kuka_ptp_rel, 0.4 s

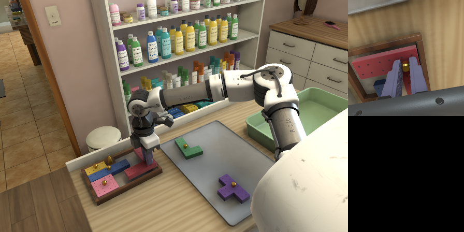R joints 42 106 -102 98 -76 76 142, 765 55 60, 1 0 -100, -100 -2 -1, 13. Torso joints 625. Base. Camera 167 295 668, 71 -42 -57, -53 -84 -5

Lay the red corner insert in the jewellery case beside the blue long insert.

PTP_REL {A1 0.20, A2 -0.96, A3 -1.23, A4 0.68, A5 -1.25, A6 -1.28, A7 0.41}
GRIP(0.0)
